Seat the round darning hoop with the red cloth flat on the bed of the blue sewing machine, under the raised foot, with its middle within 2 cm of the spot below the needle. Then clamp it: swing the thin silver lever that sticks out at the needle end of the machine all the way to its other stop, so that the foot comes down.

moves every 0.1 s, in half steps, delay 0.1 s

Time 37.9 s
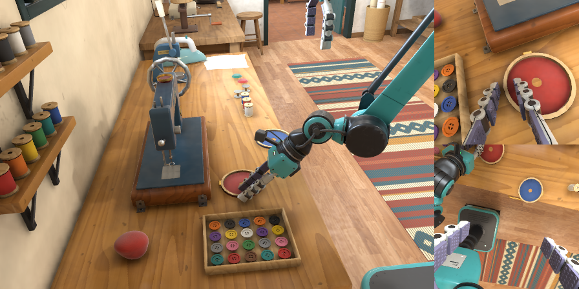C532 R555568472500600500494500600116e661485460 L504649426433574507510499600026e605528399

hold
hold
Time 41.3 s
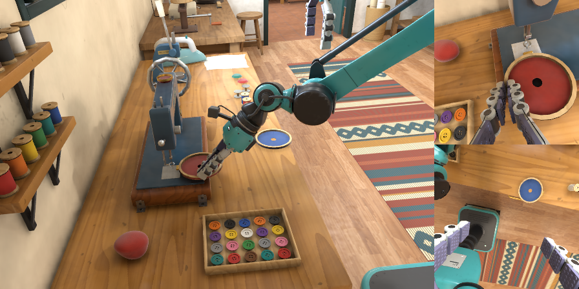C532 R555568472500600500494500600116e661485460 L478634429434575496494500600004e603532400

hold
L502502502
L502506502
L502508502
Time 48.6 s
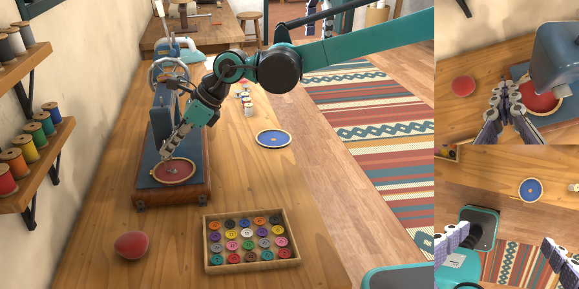C532 R555568472500600500494500600116e661485460 L458612423436577501502500600000e599536394

L541482496500502500510
L568472494500502500506
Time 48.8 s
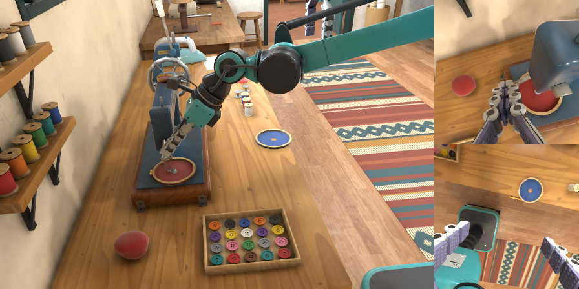C532 R555568472500600500494500600116e661485460 L459611423436577501502500600000e599536394

L584464490500500500540
L597458488500500500540
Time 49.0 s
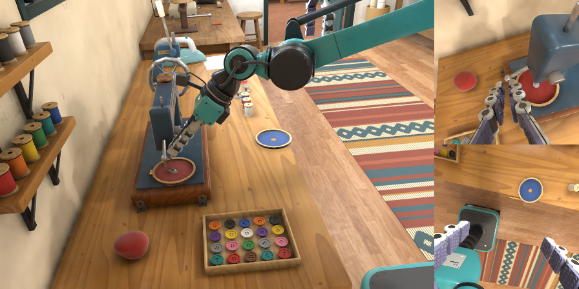C532 R555568472500600500494500600116e661485460 L465609422436576502503500600004e603529393

L603456485500500500540
L599456486500500500540
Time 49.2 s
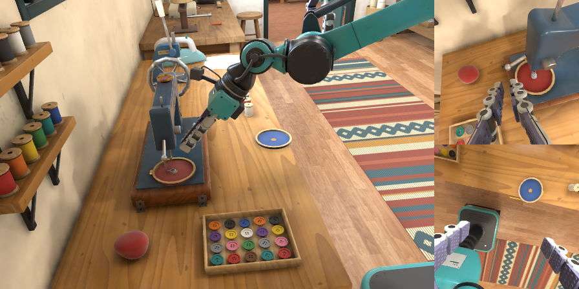C532 R555568472500600500494500600116e661485460 L473605421435576502503500600024e608520392

L589460487500500498540
L570468490498498498540
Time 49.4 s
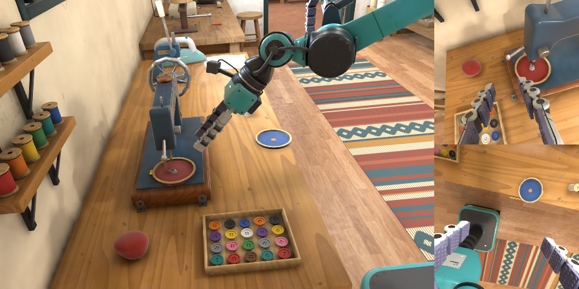C532 R555568472500600500494500600116e661485460 L482602419435576502503500600049e615512390

L551476493498498498540
L531486498500500500533
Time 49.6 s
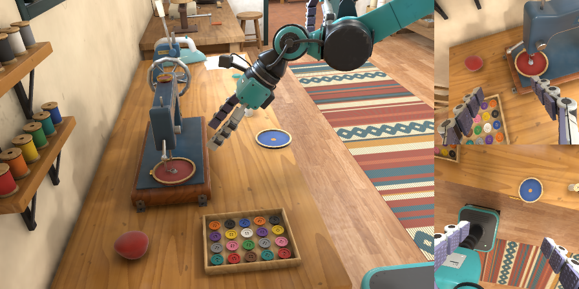C532 R555568472500600500494500600116e661485460 L488599418435576502502500600088e620507389

L514492500500500500500
L506496501
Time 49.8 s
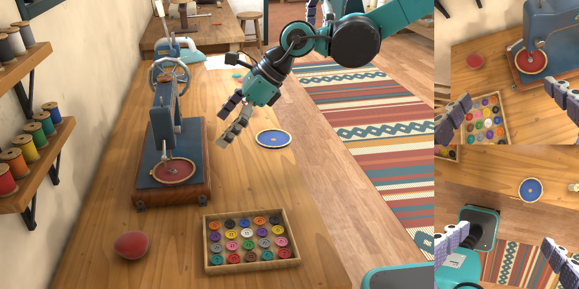C532 R555568472500600500494500600116e661485460 L490598418435576502502500600116e622505388

hold
hold
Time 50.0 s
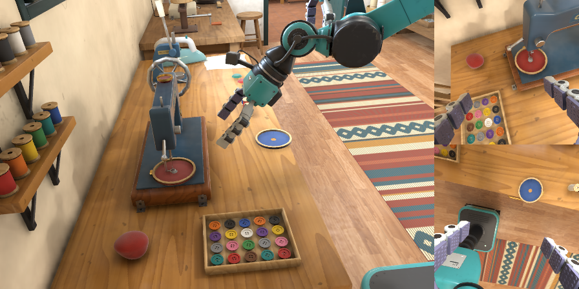C532 R555568472500600500494500600116e661485460 L490598418435576502502500600116e623504388

hold
hold
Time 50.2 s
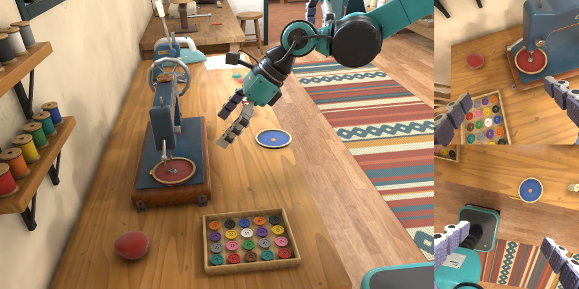C532 R555568472500600500494500600116e661485460 L490598418435576502502500600116e623504388

hold
hold
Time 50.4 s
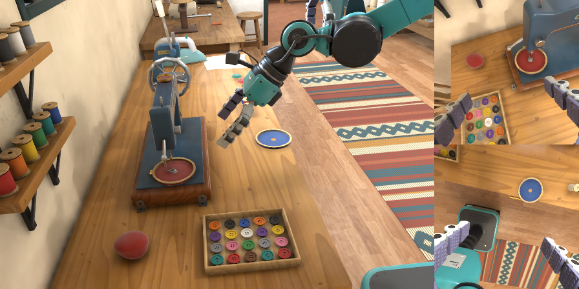C532 R555568472500600500494500600116e661485460 L490598418435576502502500600116e623504388

hold
hold
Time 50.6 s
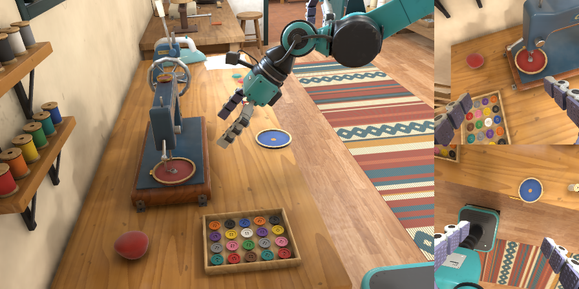C532 R555568472500600500494500600116e661485460 L490598418435576502502500600116e623504388

done
